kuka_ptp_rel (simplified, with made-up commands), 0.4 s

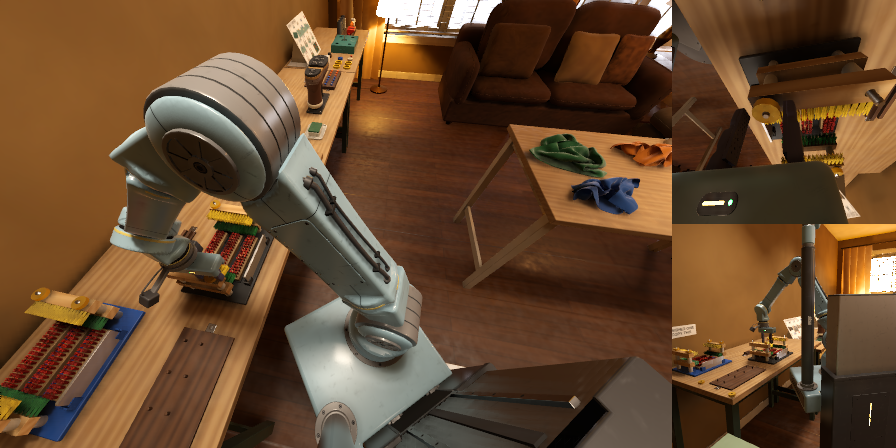R joints -43 25 7 113 -18 49 75, 358 337 942, 0 0 -100, 58 82 0, 41. Torso joints 486. Camera 4 150 1463, 52 -28 -81, -47 -88 0

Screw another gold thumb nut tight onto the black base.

PTP_REL {A1 7.79, A2 -0.07, A3 12.26, A4 1.99, A5 -7.55, A6 -0.28, A7 -41.74}
